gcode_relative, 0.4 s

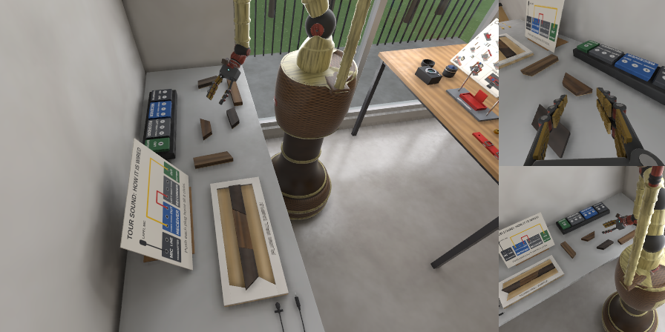R 507 -34 113, 58 57 -58, 71 -71 2, 64. Base. Camera 528 1132 960, -11 -63 -77, -99 16 0

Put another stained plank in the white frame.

G91 G1 X5.1 Y-96.1 Z-3.6 A0.2 B-0.1 C-8.0 S63.6
